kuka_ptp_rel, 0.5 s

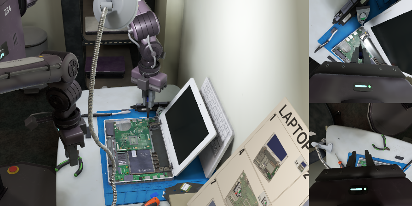R joints 115 43 -120 128 -69 7 -48, 365 -161 150, 0 0 -100, -64 77 0, 26. L joints 110 33 -127 97 -62 13 -139, 503 180 116, 1 -1 -100, 94 -35 1, 11. Torso joints 559. Base. Camera 718 -893 916, -14 79 -59, 98 21 4

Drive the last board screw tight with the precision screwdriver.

R: PTP_REL {A1 0.02, A2 0.08, A3 -0.01, A4 0.14, A5 0.01, A6 -0.08, A7 0.05}
L: PTP_REL {A1 1.34, A2 0.24, A3 1.06, A4 0.47, A5 -1.69, A6 1.04, A7 1.59}
L: GRIP(0.0)
